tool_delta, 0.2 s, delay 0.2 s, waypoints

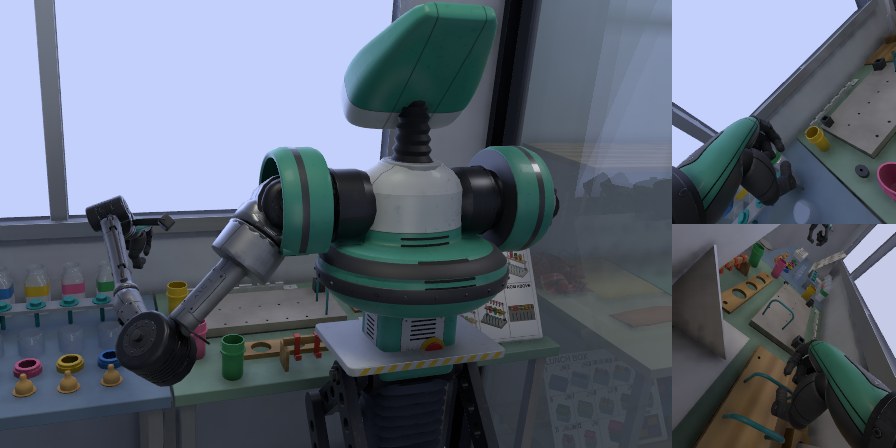R 180 621 1619, 0 100 -1, -94 -1 -33, 9, tips 17 29 107, 18 64 108, 6 44 74, -10 40 66, -21 39 60. L -382 529 1307, 0 95 31, 0 31 -95, 6, tips 18 -32 106, 18 -63 108, 7 -43 74, -10 -40 66, -21 -39 60. Base. Camera 724, 2 31 95, 100 -6 0

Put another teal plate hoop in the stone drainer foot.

R500500503500500500497t500502500i500498500m499500500r500500500l500500500 L500500500500501501500t500501501i500501500m500500500r500500500l500500500 B500499500
